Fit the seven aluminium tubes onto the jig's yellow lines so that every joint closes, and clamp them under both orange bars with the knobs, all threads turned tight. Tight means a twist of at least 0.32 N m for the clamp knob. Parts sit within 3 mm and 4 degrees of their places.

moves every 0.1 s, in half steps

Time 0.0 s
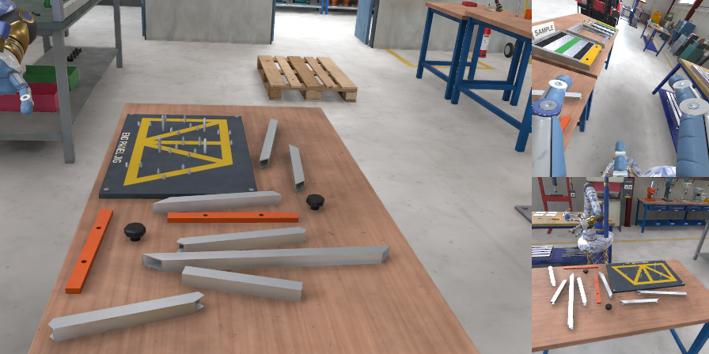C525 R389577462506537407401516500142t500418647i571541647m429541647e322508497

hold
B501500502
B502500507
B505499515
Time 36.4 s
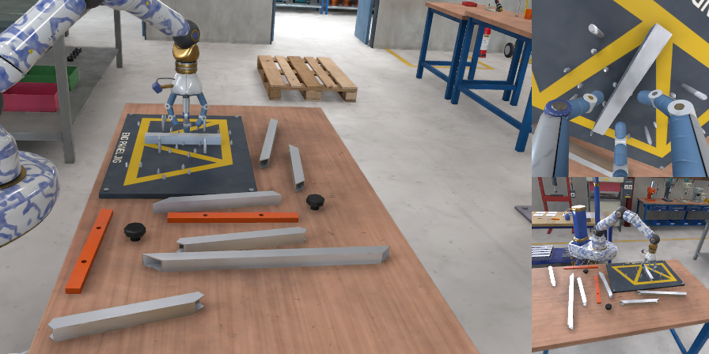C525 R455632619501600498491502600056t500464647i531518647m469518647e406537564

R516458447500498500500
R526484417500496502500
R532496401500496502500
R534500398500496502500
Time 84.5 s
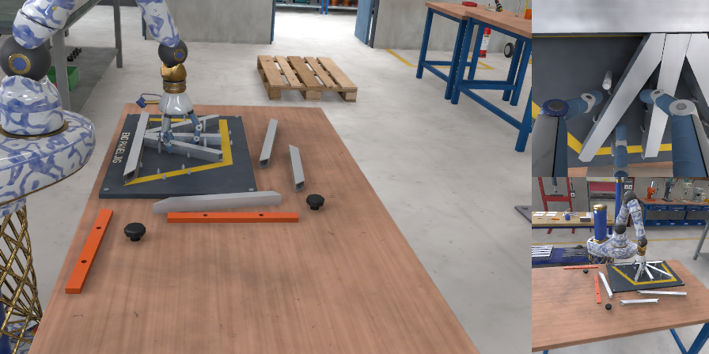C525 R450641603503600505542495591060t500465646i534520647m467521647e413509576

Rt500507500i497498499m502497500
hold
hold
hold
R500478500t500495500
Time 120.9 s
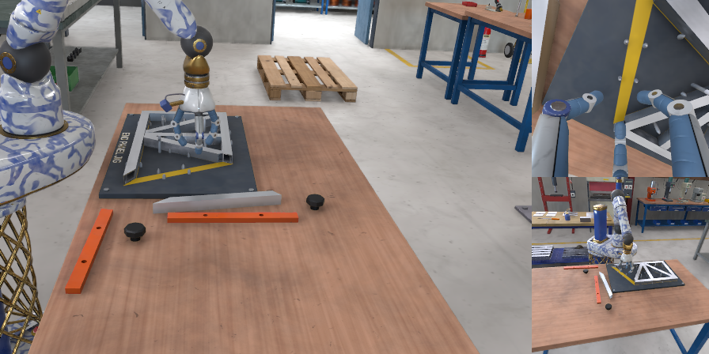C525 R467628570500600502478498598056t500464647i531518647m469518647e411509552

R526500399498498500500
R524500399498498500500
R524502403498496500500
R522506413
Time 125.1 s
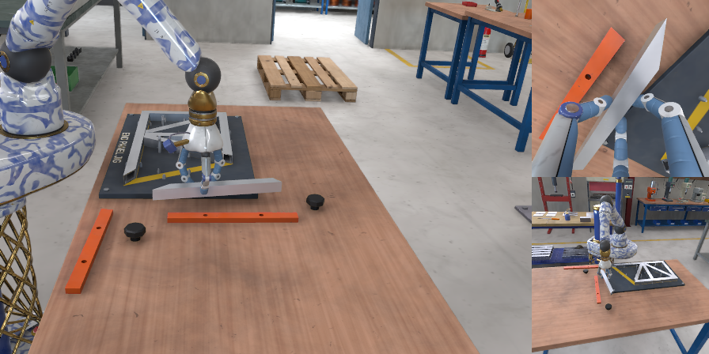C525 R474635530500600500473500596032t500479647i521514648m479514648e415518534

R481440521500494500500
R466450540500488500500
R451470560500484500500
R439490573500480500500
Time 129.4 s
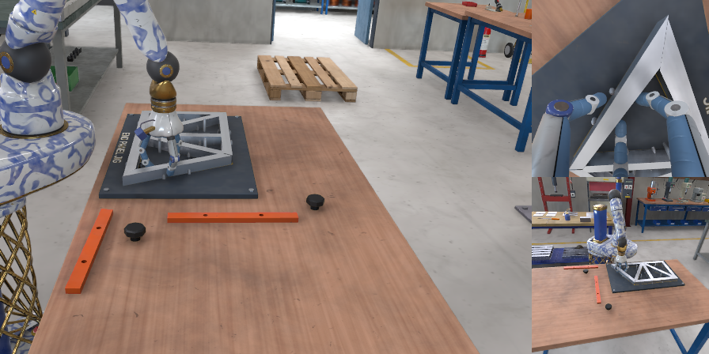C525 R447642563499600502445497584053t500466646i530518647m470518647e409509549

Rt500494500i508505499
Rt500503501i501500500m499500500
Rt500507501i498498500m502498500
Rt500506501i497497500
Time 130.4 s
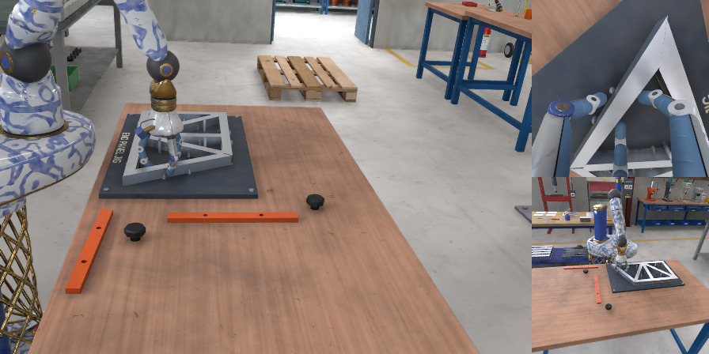C525 R448640563499600502445498584053t500468647i531518647m469518647e407508549

R498452500
R500454500t500498500
R500464500
R500478500
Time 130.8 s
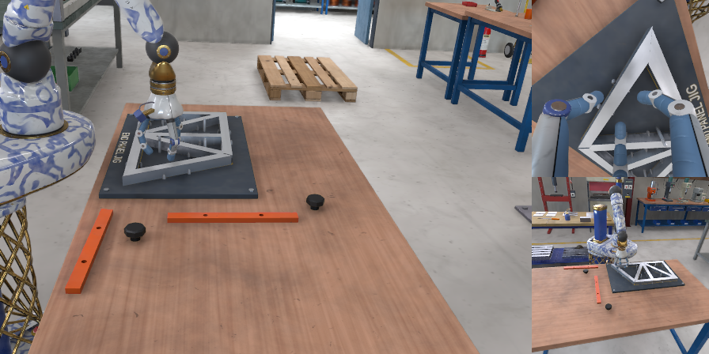C525 R447631563500600502445498584056t500464647i531518647m469518647e399503551

R502490500
hold
hold
R498500500
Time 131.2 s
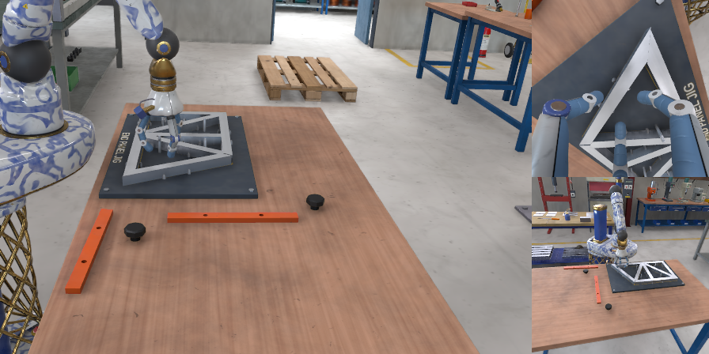C525 R448629563499600502445498584056t500464647i531518647m469518647e398503551

hold
Rt500493502i506503502m494503502
Rt500479504i519511504m481511504
Rt500466502i531518502m469518502
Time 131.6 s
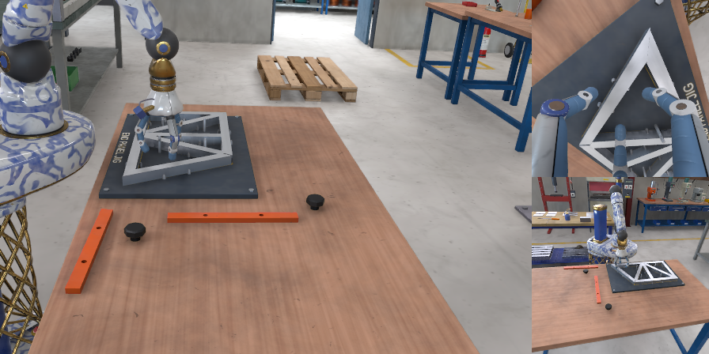C525 R447629563499600503445497584073t500455649i538522649m462522649e398503551

Rt500462498i532519498m468519498
Rt500476496i522513496m478513496
Rt500489497
Ri504502498m496502498
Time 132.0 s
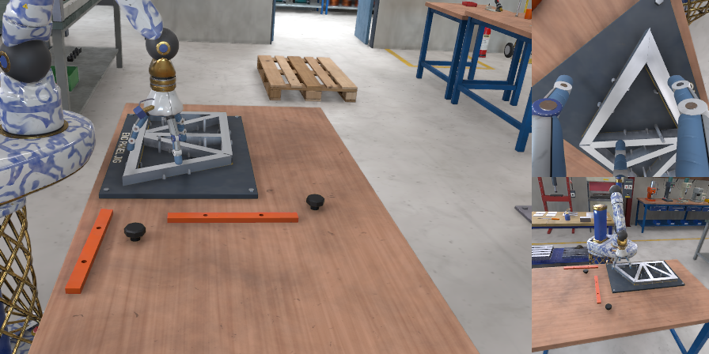C525 R447629563499600503445497584142t500419647i570541647m430541647e398503551

hold
R500498498500502500500t500505500i498499500m502499500
R495496480500514500500t500513500i493496500m507496500
R490494458500528500500i490494500m510494500
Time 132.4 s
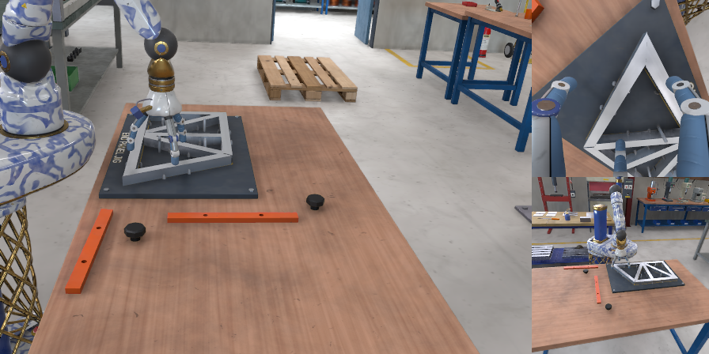C525 R447628560499600503452497588133t500428647i565538647m434538647e397502551

R485494433498548500500t500509499i491494499m509495499
R480496413498564502500t500505499i491495499m509495499
R478500401500572502500t500504500i490494500m509494500
R477500395498574500500t500504500i489494500m510494500
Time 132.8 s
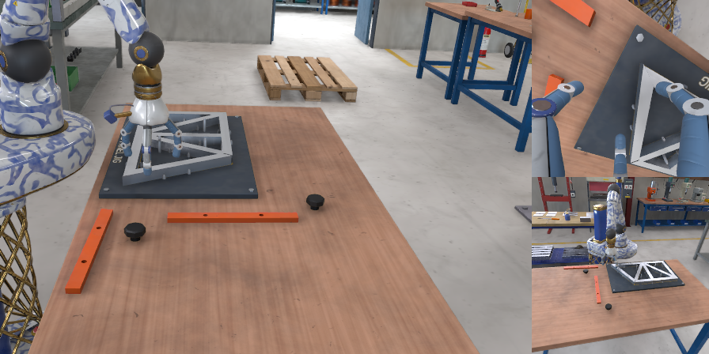C525 R443628543500600503492497600112t500435647i555532646m445532646e393501548

R477500397498574502500t500506500i489494500m511494500
R477498395498576502500t500508500i490494500m510494500e491506470
R477500395498576502500t500508500i490494499m510494500
R477500395498574500500t500508500i490494495m510494496
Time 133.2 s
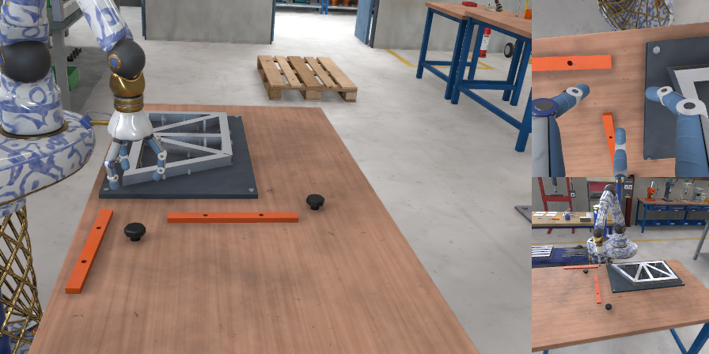C525 R436628517500600502555498584084t500444647i540523646m459524646e391503542

R477500397496574500500t500508500i490494491m510494492
R475500397496574502500t500509500i489494488m511494488
R477500395498576502500t500510498i495497494m505498494
R478502399498572502500t500511492i497498495m504498494
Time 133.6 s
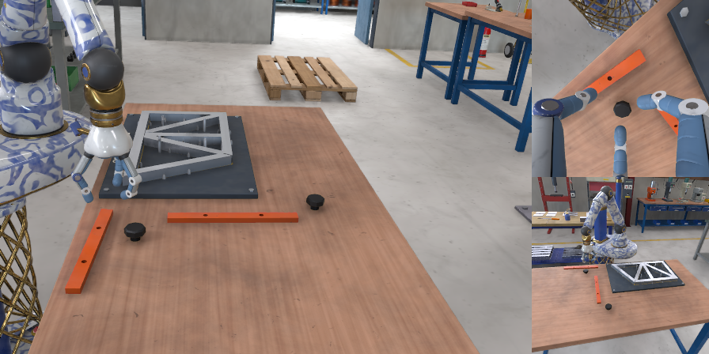C525 R431628494500600501592499540058t500456645i529517635m470517636e391506535

R480516411498564500500t500512489
R485532427498554500500t500510491i499500500m501499500
R490544454498534500500t500510498i491495496m509495496
R495546478498516500500t500497503i500500499m500500499
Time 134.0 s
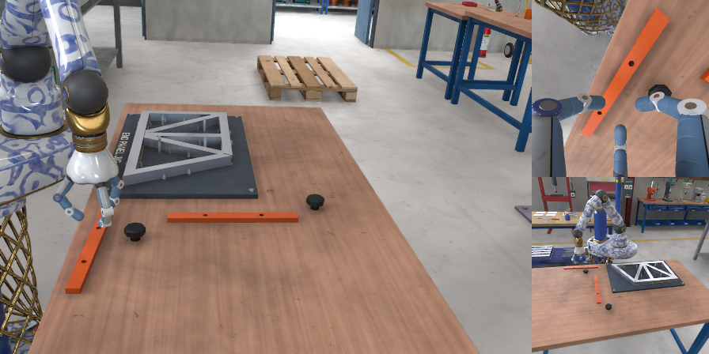C525 R427636480500600501600500507041t500470637i524514632m476514632e395512525

R498536492t500498499
R500524498t500499495i504502501
R500510502498500500500
R500502502
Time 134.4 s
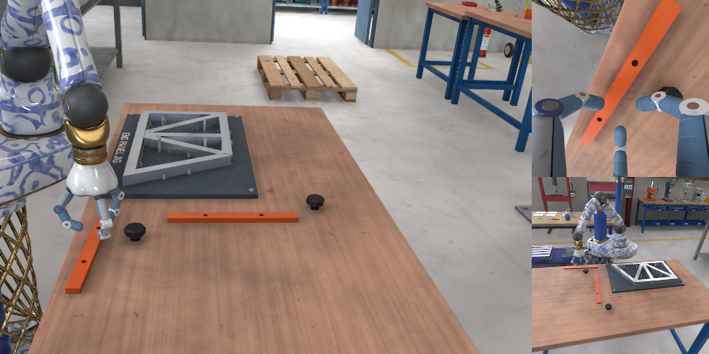C525 R427640480500600500600500505048t500468633i527516632m472516632e398515522

hold
hold
hold
R500478504
R502460510500504500500
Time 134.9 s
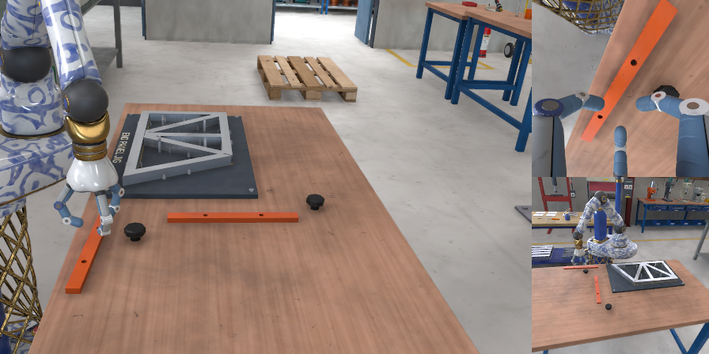C525 R428637480500600500600500505048t500468633i527516632m472516632e397514524

R512464540500514500500
R523478573500522500500
R528490593502528500500e504476550
R528498601502532500500e506480548
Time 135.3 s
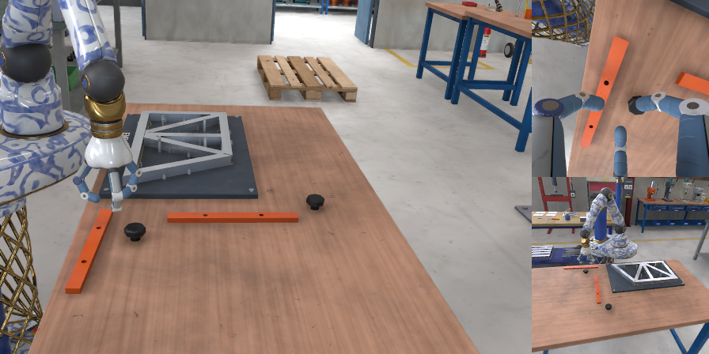C525 R432633494500600499600500490048t500468633i527516632m472516632e397508534

R528500601502534500500
R531500603502534500500
R531498603502534500500
R529498603502532500500
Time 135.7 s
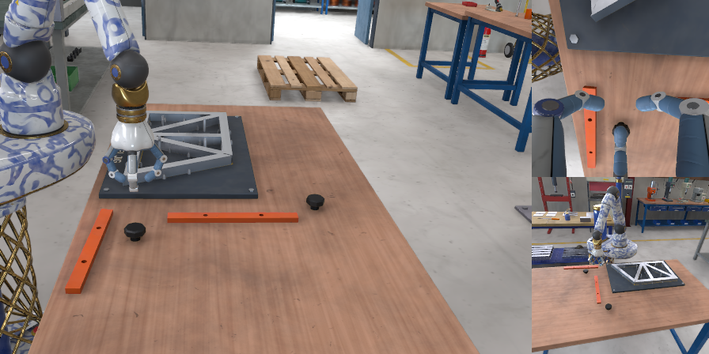C525 R440633519500600500592500462048t500468633i527516632m472516632e400505546

R531500603502532500500
R531500603502534500500
R531500603502534500500
R529500603502534500500
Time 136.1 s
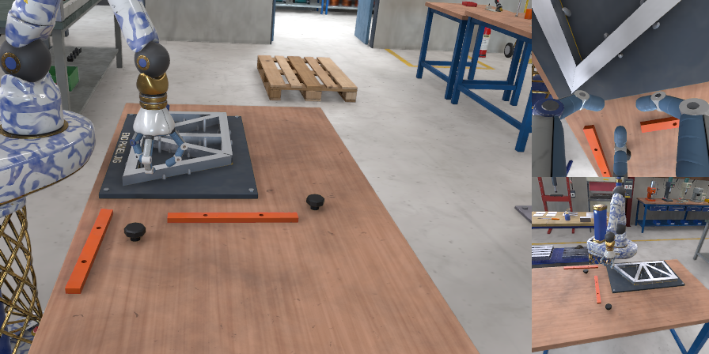C525 R447633542500600500580500439048t500468633i527516632m472516632e402503557

R530500601502534500500
R530500601502532500500
R526502593502530500500
R524506581502526500500
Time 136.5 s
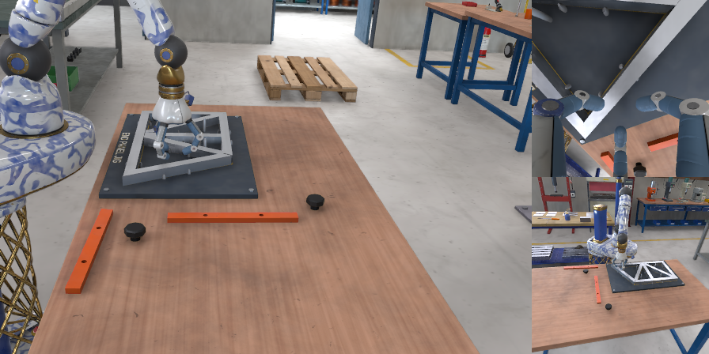C525 R453633564500600500563500422048t500468633i527516632m472516632e405504568

R519514563502520500500
R514522545500516500500
R507522526
R502518510502502498500e514508495
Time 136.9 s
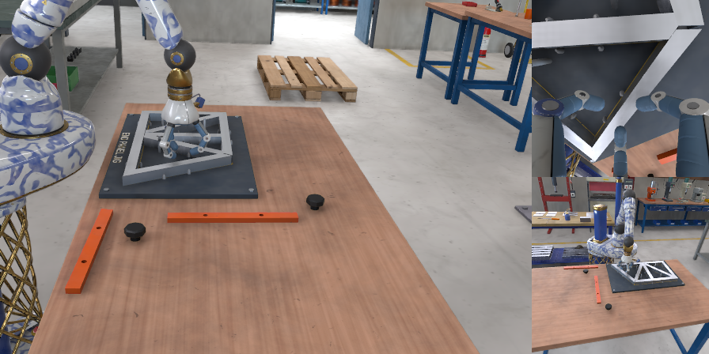C525 R456638572500600499555500417048t500468633i527516632m472516632e410507574

R500510502
hold
R500500500500500500500
hold
hold
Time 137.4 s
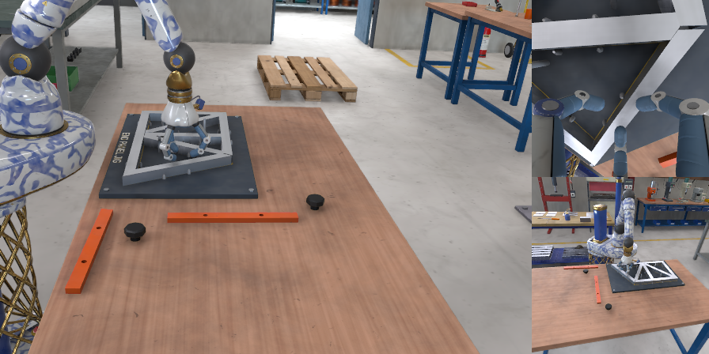C525 R456639572500600500555500416048t500468633i527516632m472516632e411508573

R500498500
hold
hold
R500506500
R500514500
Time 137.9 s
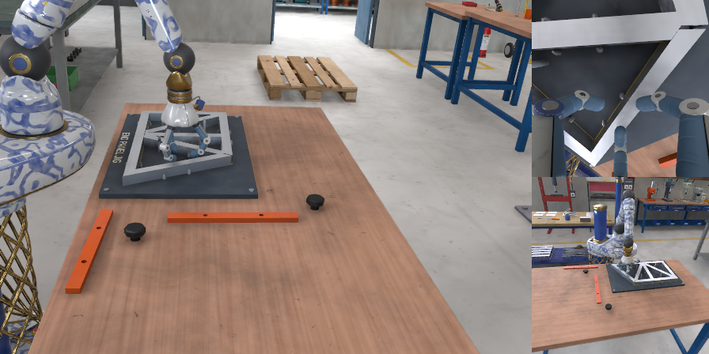C525 R456639572500600500555500416048t500468633i527516632m472516632e412508573

R502516500498500502500
R502512498
R500506500
hold
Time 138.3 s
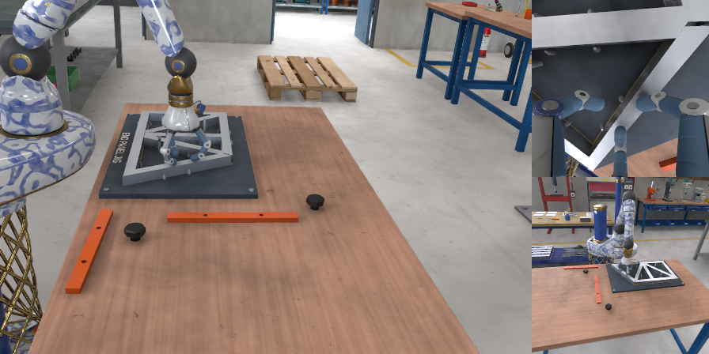C525 R456642572499600499555500416048t500468633i527516632m472516632e414509574

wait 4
R500502500m500499500
Ri501501501
hold
R500504500
Rm500500501
R500504502
R502504502
R502504504
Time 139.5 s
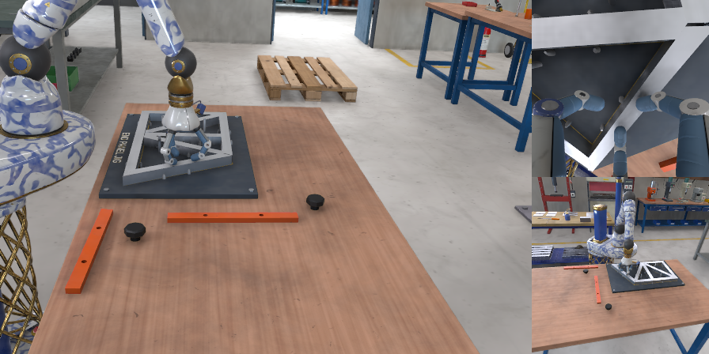C525 R456642573500600499555499416048t500468633i527516632m472516632e414510574

R502504504
R502504502i502501502
hold
hold
R500484502
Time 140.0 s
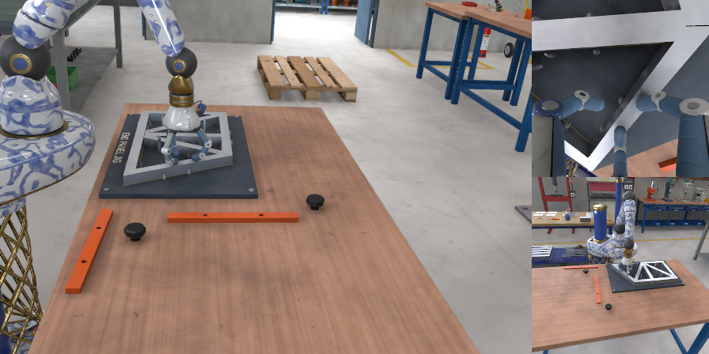C525 R457642573500600499555499416048t500468633i527516632m473516632e414510574

R502462500
R506444492500502500500i499500500
R513440477500506500500
R532458453500510500500i499499499
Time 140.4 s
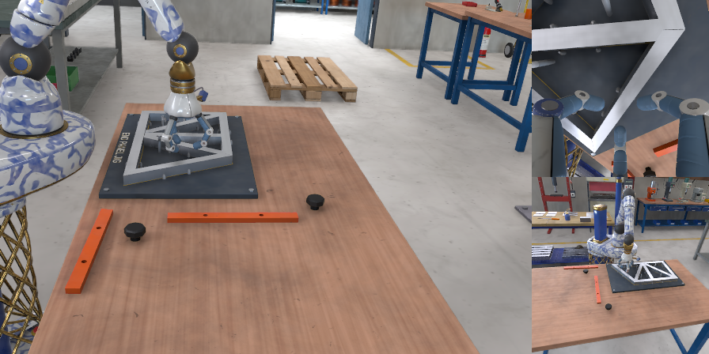C525 R458631571500600499553499415049t500468633i528517634m472516633e407505573

R547480430500516500500m500500499
R554492418500520500500
R556498413500520500500
R556502411500520500500
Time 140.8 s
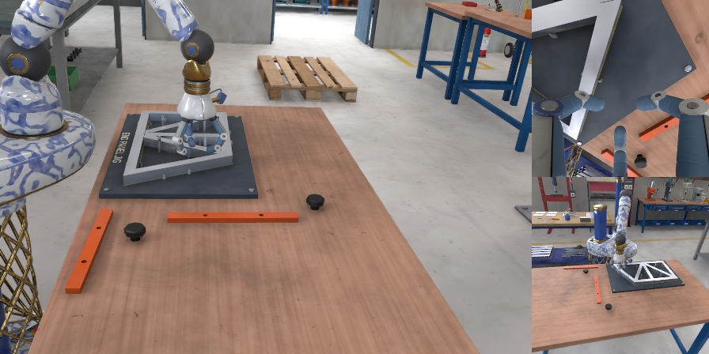C525 R468628556499600500543500410048t500468633i528516633m472516632e413509567

R556502411500520500500
R556500413500520498500
R556500411500520498500
R556502413500520498500
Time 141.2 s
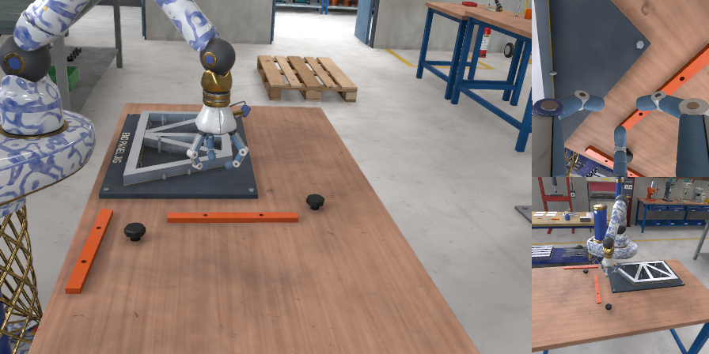C525 R480628536499600500528501404048t500468633i528516633m472516632e423516560

R554506416500518498500
R549520426498516498500e538548458
R538536442498514498500
R524544463500510498500
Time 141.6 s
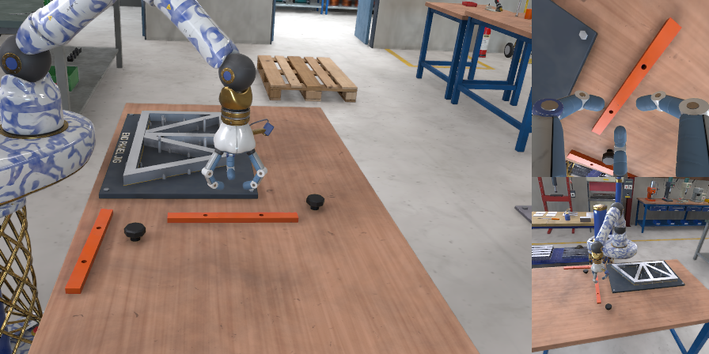C525 R492633517499600500514501401048t500468633i528516633m472516632e432527551

R513542481
R506534492
R502522498
R500510502
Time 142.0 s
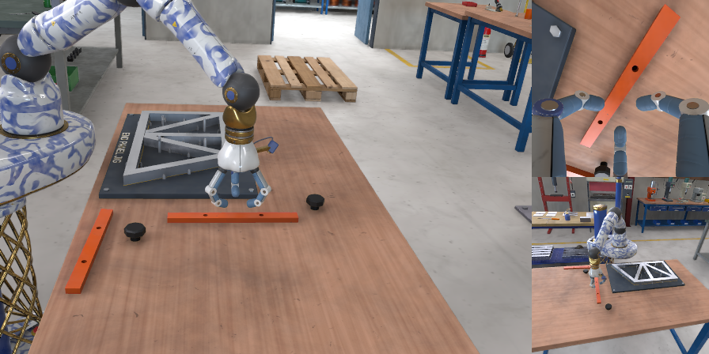C525 R494640514500600501512501401048t500468633i528516633m472516632e435533548

hold
hold
R500500500500502500500
hold
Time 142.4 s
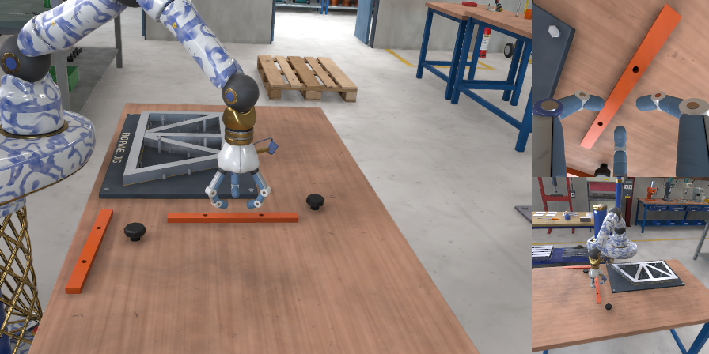C525 R494641514500600500512500401048t500468633i528516633m472516632e435533548

hold
hold
R494508498498500500500
R490520496
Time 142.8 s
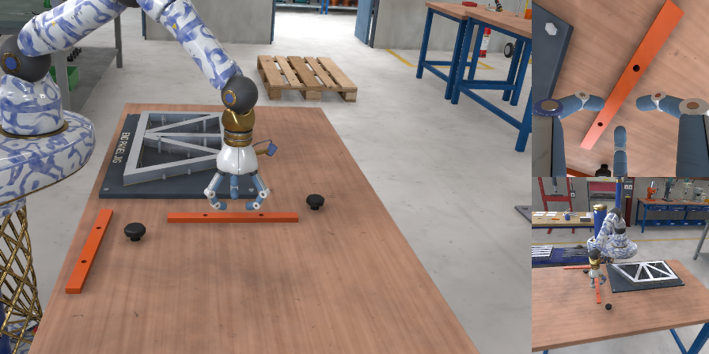C525 R493642514500600500511500401048t500468633i528516633m472516632e435533548

R494528496498500500500
R498530498
R500530500
R498528500
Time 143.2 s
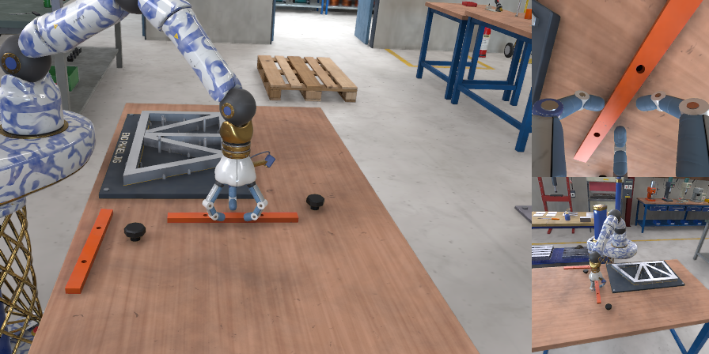C525 R493649514500600499511499401048t500468633i528516633m472516632e437536548

R498522500
R500516500
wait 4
Ri500501500
hold
hold
hold
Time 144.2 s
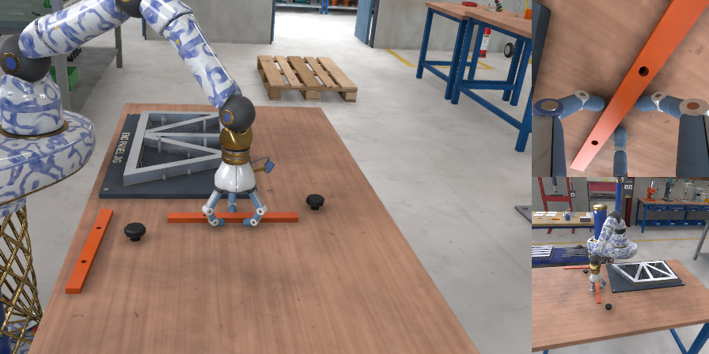C525 R492652514500600499511499401048t500468633i527516633m472516632e438538547

R502498502500500502500
hold
R502500500500498500500
hold
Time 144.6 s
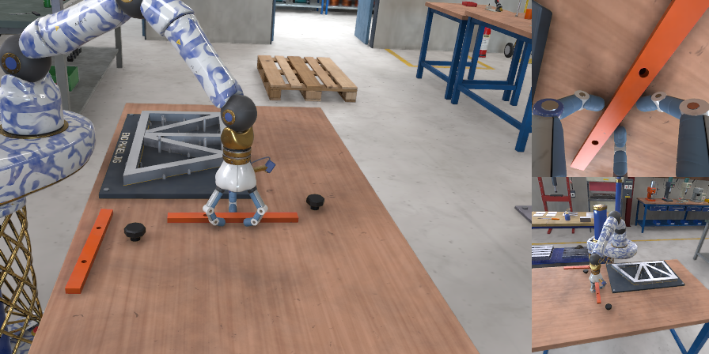C525 R493652514499600499512499401048t500468633i527516633m472516632e439538547

hold
hold
Rt500505500i496497500m504498500
hold
Rt500503500i496497500m504498500
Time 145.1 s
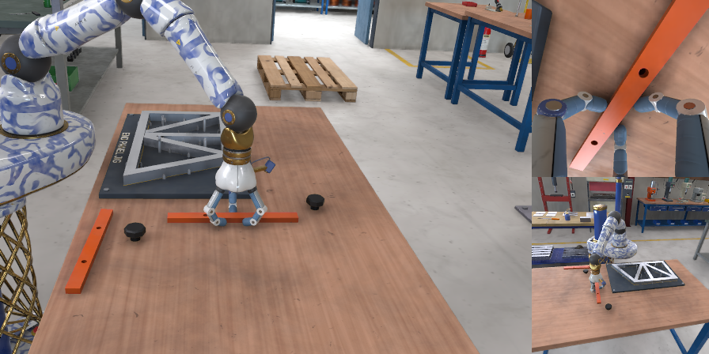C525 R493652514499600499512499401042t500471633i525514633m475514632e439538547

Rt500501500i496497500m504498500
Rt500501500i496498500m504498500
Ri496498500m504498500
Ri495497500m504498501
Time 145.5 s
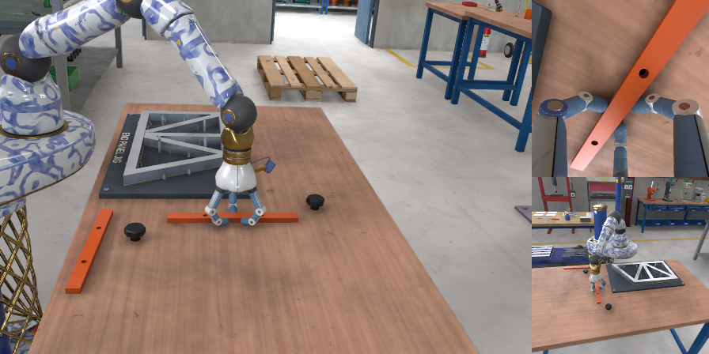C525 R493652514499600499512499401035t500472633i521512633m479512632e439538547

Rm504498500
Ri495497500m499500500
Ri495497499
Ri494497499
Ri494496499
hold
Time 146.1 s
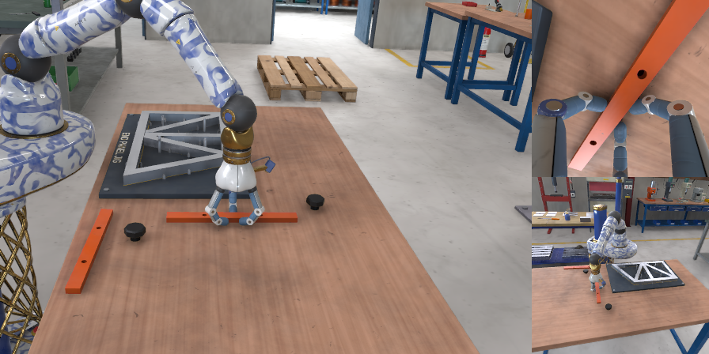C525 R493651514499600499512499401033t500471633i517510634m479512633e438538547

Ri494496499
hold
Ri494496498
Ri494496498
Ri494496498
Ri494496498
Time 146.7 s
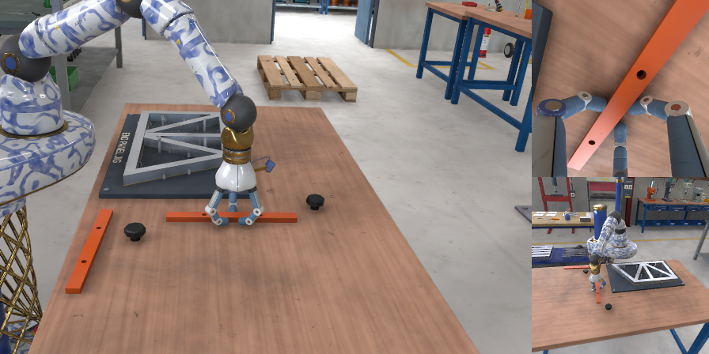C525 R493651514499600499512499401032t500471634i515510634m479512633e438538547

hold
Rt500497500i494495498
hold
Ri494496499
Ri494496499
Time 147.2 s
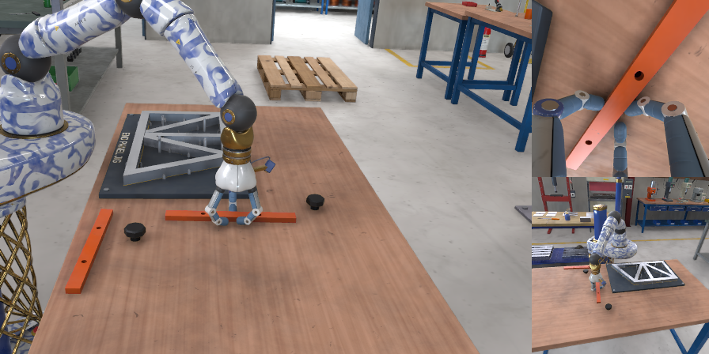C525 R493651514499600499512499401031t500467634i512507634m479512633e438538547

Ri494496499
Ri494496499
Ri494496499
Rt500506498i493495494m506497497
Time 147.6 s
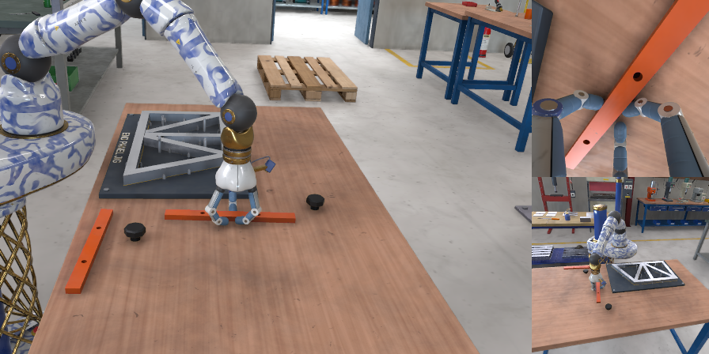C525 R493651514499600499512499401030t500466634i509506635m479512633e438538547

Rt500515494i483490484m517490489
Rt500523488i476485472m524486480
R500490500t500523487i477483471m520488482
R500468500t500522487i479482474m517490486
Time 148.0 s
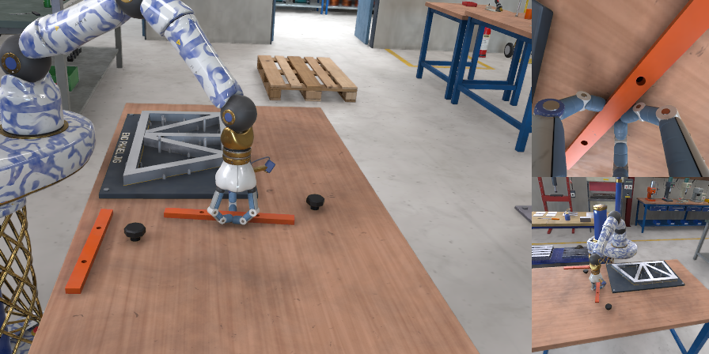C525 R493651514499600499512500401018t500470633i502507631m489506627e438538547

R500446500t500522486m517490486
R500426502t500522485m518490485
R496422508i483482476m519490483
R491426520
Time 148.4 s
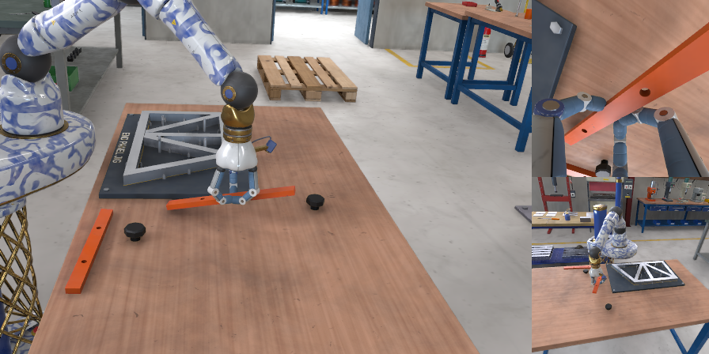C525 R493638514500600499512499401018t500470634i499507630m488506629e434530550

R484440543
R475460569
R468476587
R464488596
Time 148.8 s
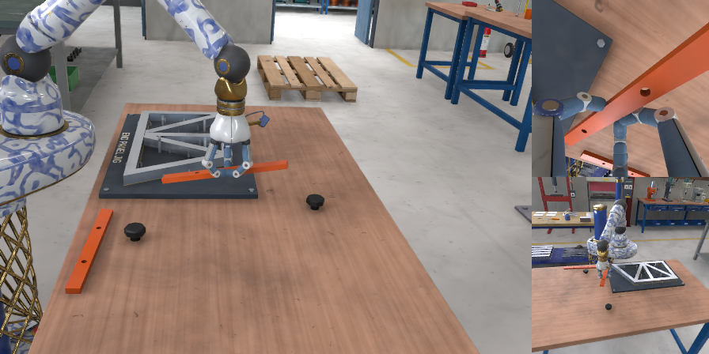C525 R488629528500600499512499401018t500470634i499507630m488507629e427520559

R462494598
R462496598
R462496598
R462496598
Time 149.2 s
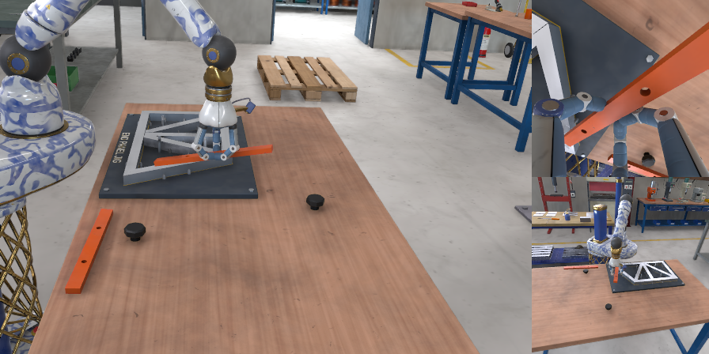C525 R480629550500600498512498401018t500470634i499507630m488507629e420514570

R462494598
R462494598e471482529
R462494598e473486527
R464496594e473490533
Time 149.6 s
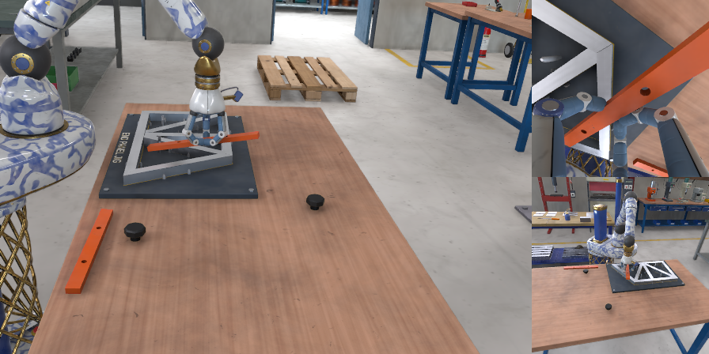C525 R472629572500600498512498401018t500470634i499507630m488507629e413509578

R462496598
R462494596
R462494596504500500500
R464496596
